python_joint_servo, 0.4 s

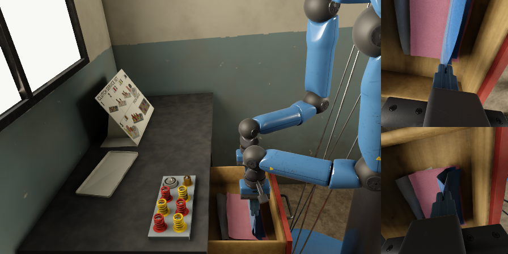R joints -31 -10 103 0 -93 120, 334 -65 782, 0 0 -100, -100 -1 0, 2. L joints -22 -14 106 0 -93 -68, 331 117 782, 0 0 -100, -100 -1 0, 2. Torso joints 725. Base. Camera 413 893 1545, 12 -87 -48, -99 -9 -9
right.servo_j([-0.534, -0.169, 1.793, 0.003, -1.623, 2.099])
right.gripper.move(0.002)
left.servo_j([-0.376, -0.237, 1.853, -0.003, -1.616, -1.185])
left.gripper.move(0.002)
torso.move(0.725)
base.move(0.000, 0.000, 0.000)

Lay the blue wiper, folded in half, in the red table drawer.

right.servo_j([-0.500, -0.113, 1.681, 0.003, -1.566, 2.065])
right.gripper.move(0.000)
left.servo_j([-0.348, -0.175, 1.737, -0.003, -1.562, -1.213])
left.gripper.move(0.000)
